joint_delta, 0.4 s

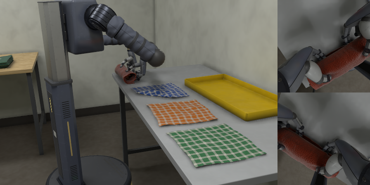R joints 47 18 -71 91 75 -83 84, 367 55 42, -77 43 -47, 50 -4 -86, 46, tips 16 10 124, 24 73 125, 6 70 125, -10 43 56, -22 42 50. L joints 42 40 -56 94 73 -96 34, 401 179 45, -79 -1 -61, -60 26 76, 50, tips 15 -9 124, 24 -75 126, 6 -73 126, -10 -43 56, -22 -42 51. Torso joints 732. Base. Camera -541 -1517 530, 50 81 -32, 85 -53 -4

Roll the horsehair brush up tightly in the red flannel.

R498500500498501501497486t501525496i499487497m500489497r500500500l500500500 L452564529619431616509526t500507500i500483499m500481499r500502506l500502506 B500500500
